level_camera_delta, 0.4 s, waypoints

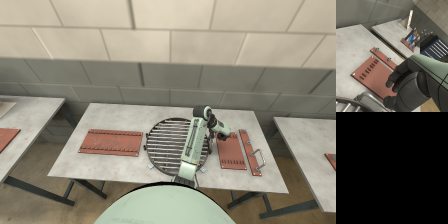R 288 735 454, 2 100 -2, 100 -2 -3, 20, tips 19 36 149, 31 75 150, 8 75 150, -13 50 72. Head -3 49. Camera 873, 0 75 66, 100 0 0

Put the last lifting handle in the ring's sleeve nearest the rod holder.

R630480444501502504501t500501500i500501500m500501500r500498507
